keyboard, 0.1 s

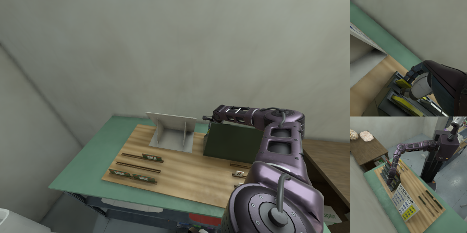R 229 551 526, -7 97 -25, 20 26 94, 17, tips 13 24 105, 20 54 105, 6 54 105, -9 34 51, -18 34 46. Base. Camera 682, 0 63 78, 100 0 0

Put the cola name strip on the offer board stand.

> r7 x1 thumb 0 1 0 ring 0 0 1
